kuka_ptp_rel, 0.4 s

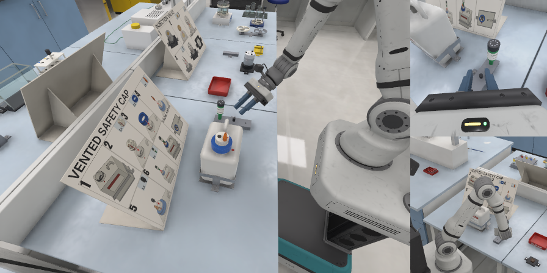R joints 24 30 137 92 49 19, 489 -6 82, 47 62 -63, 79 -61 -2, 28. Torso joints 455. Base. Camera 344 571 582, 30 -58 -76, -89 -46 0

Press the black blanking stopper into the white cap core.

PTP_REL {A1 -2.12, A2 6.21, A3 -1.35, A4 6.74, A5 -0.16, A6 -6.55}
